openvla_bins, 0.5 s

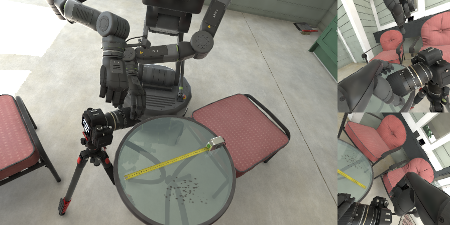R -165 -27 632, -31 75 58, 38 66 -65, 0, tips 21 44 80, 17 48 125, 6 43 75, -10 40 66, -22 39 60. L -165 -7 800, -30 93 23, -65 -37 66, 88, tips 15 5 124, 21 -98 125, 4 -98 126, -13 -97 122, -27 -93 108. Camera 1244, 17 -64 -75

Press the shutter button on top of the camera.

128 128 128 128 128 128 0 128 128 128 128 128 128 128 128 128 128 128 128 128 128 128 147 70 114 128 128 128 255 128 130 128 128 126 128 128 125 128 128 123 128 128 123 126
